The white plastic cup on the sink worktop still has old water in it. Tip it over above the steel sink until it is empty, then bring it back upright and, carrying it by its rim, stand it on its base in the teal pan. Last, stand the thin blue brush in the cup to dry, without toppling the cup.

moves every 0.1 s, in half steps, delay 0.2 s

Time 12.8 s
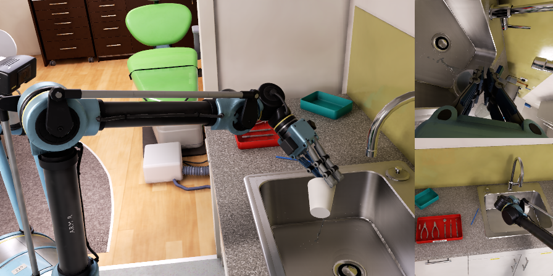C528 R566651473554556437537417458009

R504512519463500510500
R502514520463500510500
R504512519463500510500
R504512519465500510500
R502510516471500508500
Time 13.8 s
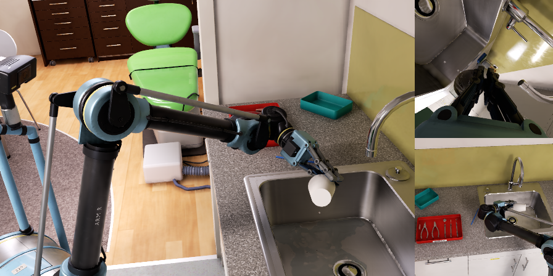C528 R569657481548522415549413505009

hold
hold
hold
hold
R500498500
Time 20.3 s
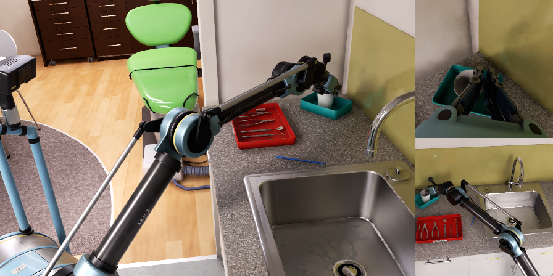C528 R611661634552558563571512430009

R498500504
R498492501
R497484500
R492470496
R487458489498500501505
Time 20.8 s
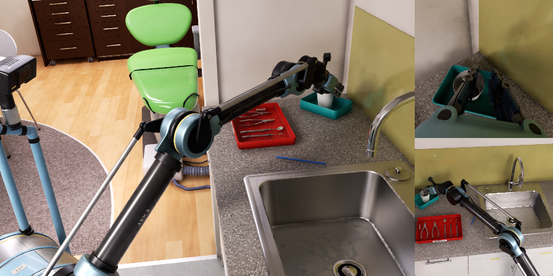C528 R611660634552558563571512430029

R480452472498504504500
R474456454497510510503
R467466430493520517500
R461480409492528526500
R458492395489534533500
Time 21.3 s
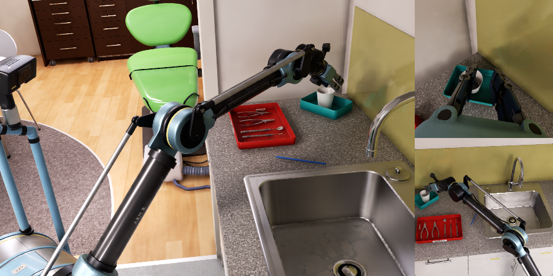C528 R605650623552564557564515425037

R457500386487538534503
R457506383486540535500
R457514383487538537500
R459522386487538537500
R459528386486536535500
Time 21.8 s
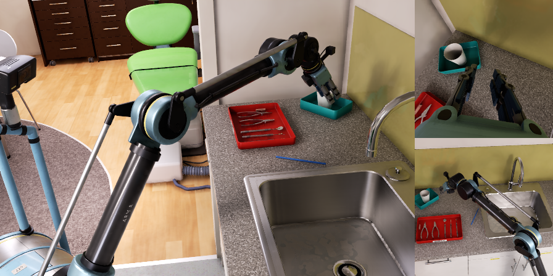C528 R595650593545583534530522407040

R458534387487536534500
R459536386487536534500
R458536387487536534500
R459536389487534534500
R460540398487532534500
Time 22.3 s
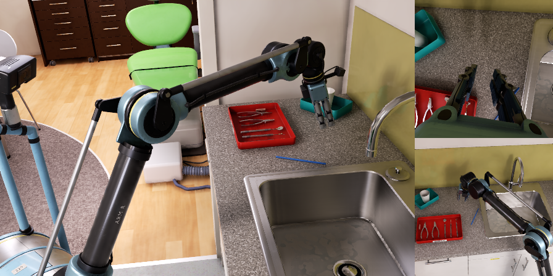C528 R584659563525596513492515402040

R467544410488532531500
R475548434489526525500
R484546457492520520500
R491538481495512514500
R495526494496506508500
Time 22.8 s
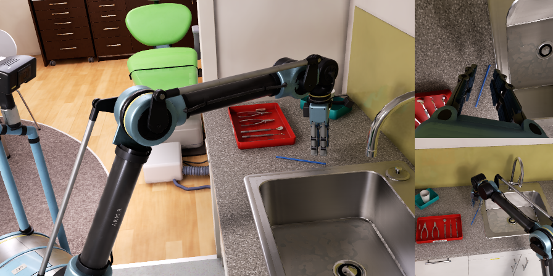C528 R576671542504600501465503406040

R498514501
hold
hold
hold
R497500502500500500495
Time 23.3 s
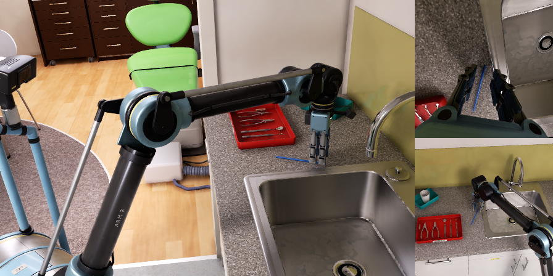C528 R576675541500600500463500407040

R494502505
R490504507500500500489
R490504507
R492504506500500500495
R492504506
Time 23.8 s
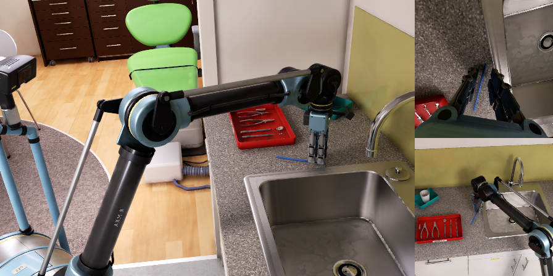C528 R575676542500600500463500407029

R490506507500500500495
R490506507
R495506506
R498506504
R497508502
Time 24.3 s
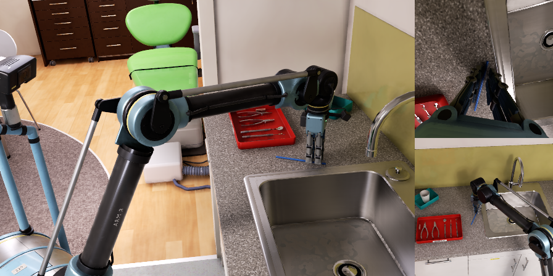C528 R573678543500600500463500407019

R497508502
R498508501
R498508501
R498498501
hold
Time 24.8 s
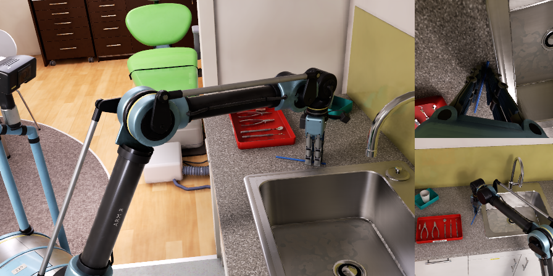C528 R573679543500600500463500407018

R498498501500500500497
hold
hold
hold
R498500501500502500493
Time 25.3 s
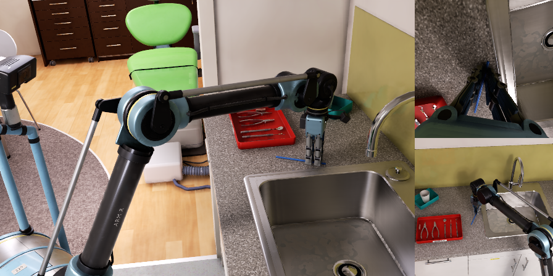C528 R573679543500600500463500407016

R498500501500502500484
R498502501
hold
hold
R500500503
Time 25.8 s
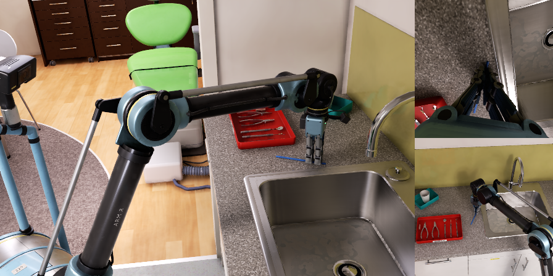C528 R573679543500600500462500408005

R500492503
R498480501
R498462501
R498450501
R498448501
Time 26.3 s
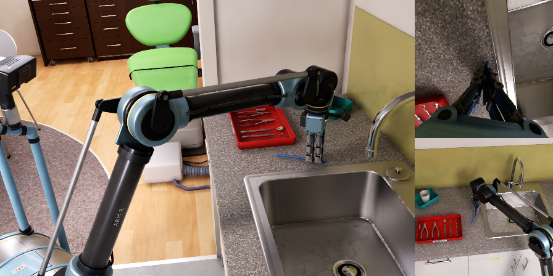C528 R573675543500600500462500408005

R497456502
R497474502
hold
hold
hold
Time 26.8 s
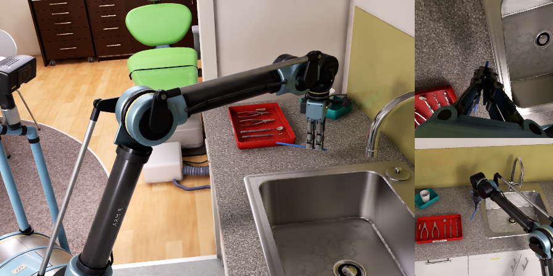C528 R573666543500600500462500408005

hold
R505492511501498494500
R513484525499498488500
R523472545498498480500
R533462565497496472500
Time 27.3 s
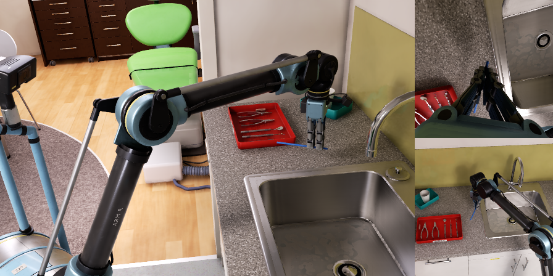C528 R575665545503600500463501407005

R542452581496494464500
R545446593497494458500
R546442600497494455500
R542442603498494452500
R542444605498492452500
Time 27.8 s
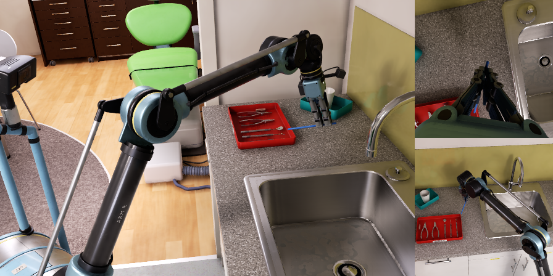C528 R586653566534594497468508406005

R539444605496492451500
R536448607496492451500
R533448610496492451500
R532454613497492448500
R530460616496492446500
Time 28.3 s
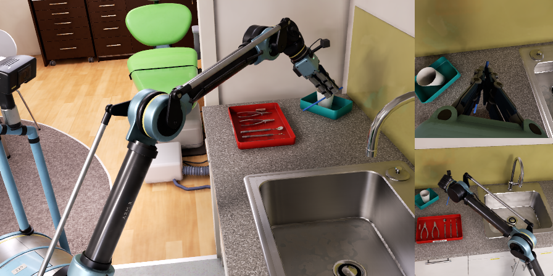C528 R596638594570572497480516403005

R529468618496492446500
R527474616496492446500
R521480608497492448500
R517486594497492455500
R512492568497494468500
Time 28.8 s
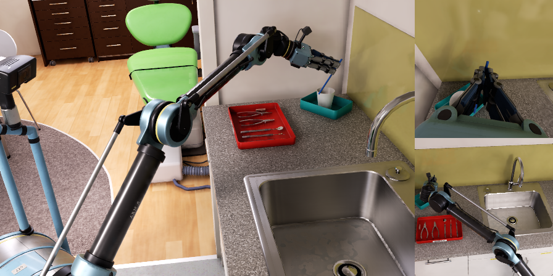C528 R604630623594533500494518402005

R509496543498496480500
R504498522499498488500
hold
hold
hold
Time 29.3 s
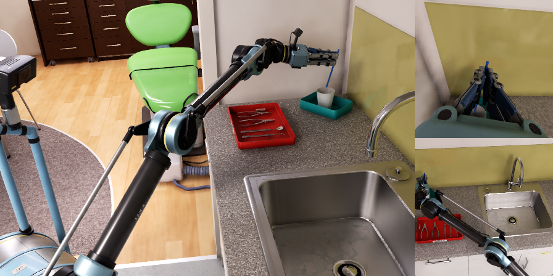C528 R606629633599516503500517401005

R500508500502500503500
R503522500505500506500
R506542498509500509500
R508558497511502512500
R509564496511502512500
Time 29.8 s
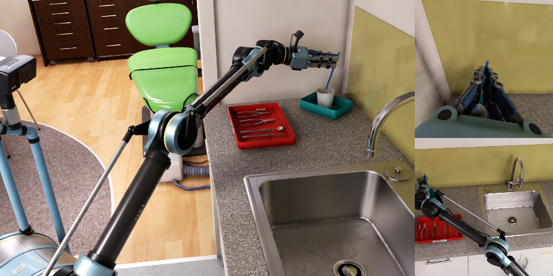C528 R607634633598520503499521402005

R508562497509500513500
R505550496508500511500
R503538498507500510500
R502524499505500506500
R500514500502500503500
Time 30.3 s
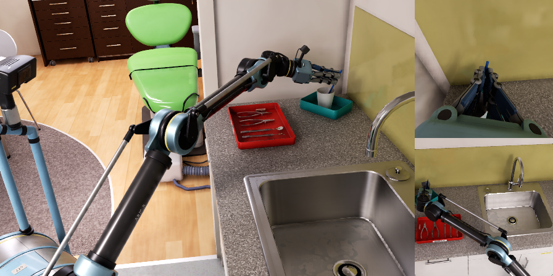C528 R609649632596529505496529404005

hold
hold
hold
R500500503500500500516
hold
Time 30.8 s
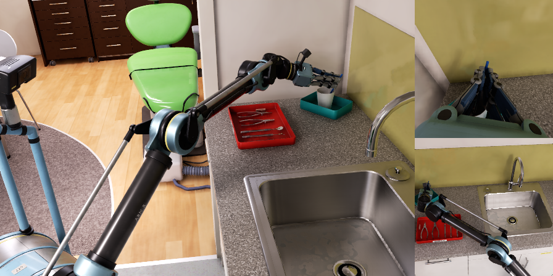C528 R609651631595530505496530405005

R498498501
hold
R493496500500500500506
R486496501
R471488501500500500515
